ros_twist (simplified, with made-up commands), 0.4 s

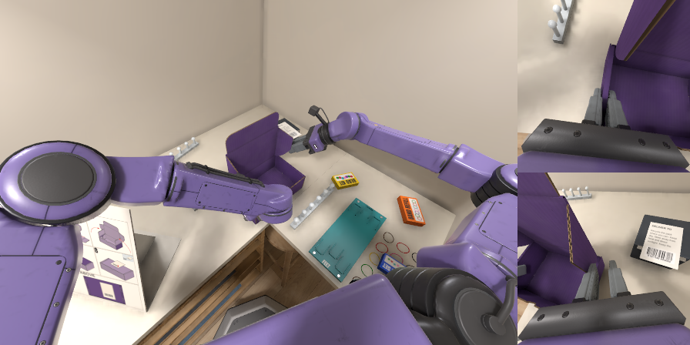R 576 -301 125, 51 55 -66, 74 -67 1, 22. L 434 -81 57, 54 22 -81, 38 -93 1, 13. Base. Head -18 50. Camera 123 -24 594, 61 -20 -77, -31 -95 0

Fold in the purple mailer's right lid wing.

right_twist: {linear: {x: -0.028, y: 0.102, z: 0.001}, angular: {x: 0.02, y: 0.02, z: -0.66}}
right_gripper: {position: 0.022}
left_twist: {linear: {x: 0.000, y: 0.000, z: 0.000}, angular: {x: 0.00, y: 0.00, z: 0.00}}
left_gripper: {position: 0.000}
cmd_vel: {linear: {x: 0.000, y: 0.000}, angular: {z: 0.000}}
head: {pan: 0.00, tilt: 0.00}
